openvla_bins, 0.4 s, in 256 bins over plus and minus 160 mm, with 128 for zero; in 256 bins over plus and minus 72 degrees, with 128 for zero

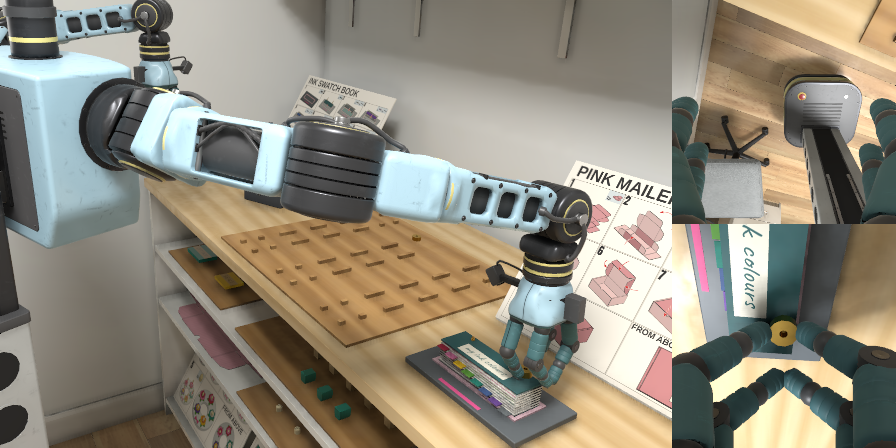R 265 195 831, 1 95 30, 80 -19 57, 14, tips 19 -15 130, 19 15 131, -19 6 128, -19 -6 128. L -374 -211 1334, -4 93 36, 79 25 -56, 112, tips 19 66 131, 19 -66 131, -19 -66 131, -19 66 131. Base. Camera 538, 4 -93 -36

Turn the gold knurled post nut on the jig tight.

124 128 126 126 159 140 1 128 128 128 128 128 128 128 128 128 128 128 128 128 128 128 128 128 128 255 128 128 128 128 128 128 128 128 128 128 128 128 128 128 128
